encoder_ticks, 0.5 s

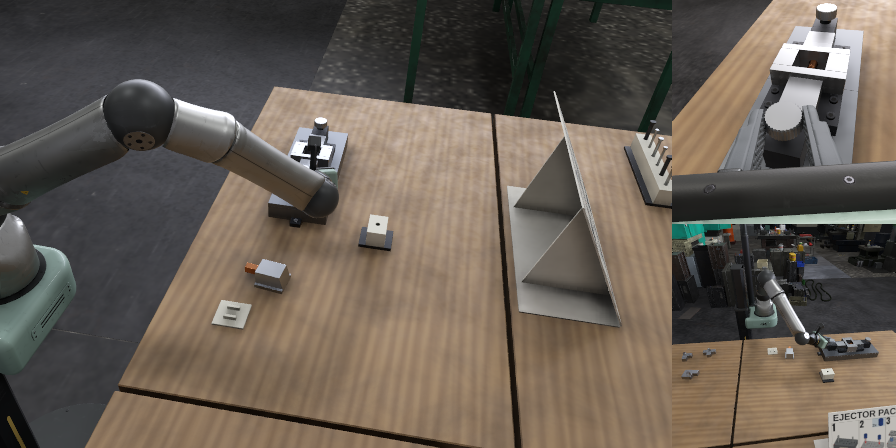R joints 88 53 26 87 56 61 -129, 426 -484 951, 86 31 -39, 34 -94 1, 31. Torso joints 509. Base. Camera -638 -711 1713, 76 10 -64, 18 -98 5
3047,2647,2340,3043,2689,2741,584,31,509,0,0,2048

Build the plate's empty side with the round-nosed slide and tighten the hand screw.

3047,2651,2340,3044,2690,2738,579,42,509,0,0,2048
